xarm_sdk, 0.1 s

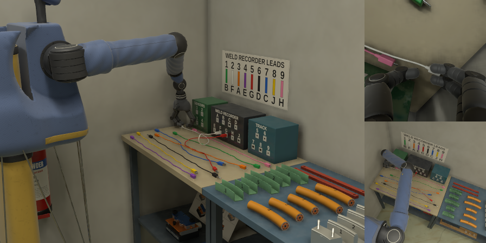R 904 239 13, 15 8 -98, -39 92 2, 22, tips 0 -24 159, 15 19 156, -15 22 160. Base. Camera -503 -1916 739, 52 81 -26, 84 -55 -2
arm.set_servo_cartesian([904.1, 239.2, 13.2, 179.1, 10.0, -157.5])
arm.set_gripper_position(123)
arm.move_thumb(0.0, -23.9, 159.0)
arm.move_index(15.2, 19.1, 156.4)
arm.move_middle(-15.2, 22.3, 160.1)
base.move(0.0, 0.0, 0.0)

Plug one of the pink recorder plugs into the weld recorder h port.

arm.set_servo_cartesian([885.0, 239.9, 8.8, 179.3, 10.0, -157.4])
arm.set_gripper_position(135)
arm.move_thumb(0.0, -24.2, 159.2)
arm.move_index(15.2, 23.3, 161.7)
arm.move_middle(-15.2, 22.2, 160.5)
base.move(0.1, 0.1, 0.0)
